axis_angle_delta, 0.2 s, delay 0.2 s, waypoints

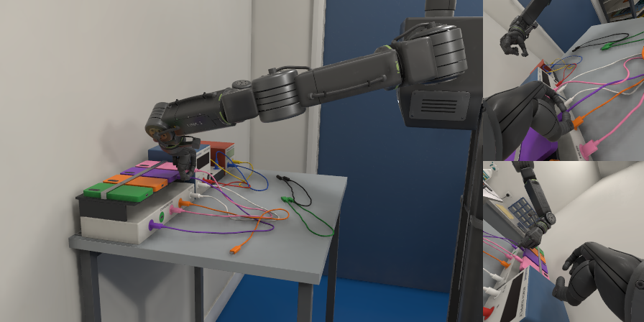R 664 -123 1030, 33 54 -77, 17 77 61, 7, tips 15 26 90, 15 53 92, 6 36 62, -9 34 55, -18 33 50. L 629 110 921, 3 -10 -99, 1 99 -10, 0, tips 17 -31 91, 16 -46 92, 5 -37 55, -8 -36 49, -18 -34 44. Base. Camera 178 1184 1255, 27 -93 -24, -96 -28 1

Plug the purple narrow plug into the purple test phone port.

right position: 0.1 0.0 -0.1; rotation: -0.24 -0.96 -0.16 0.3; gripper: 0.7; thumb: 0.0 0.0 0.0; index: 0.0 0.1 0.0; middle: 0.0 0.0 0.0; ring: 0.0 0.0 0.0; little: 0.0 0.0 0.0
left position: 0.5 0.1 0.0; rotation: 0.64 -0.72 0.27 1.0; gripper: 0.1; thumb: -0.1 -0.6 -0.3; index: 0.0 0.6 -0.4; middle: 0.0 0.0 -0.2; ring: 0.0 0.0 -0.2; little: 0.0 -0.1 -0.1
base: 0.0 0.1 0.0
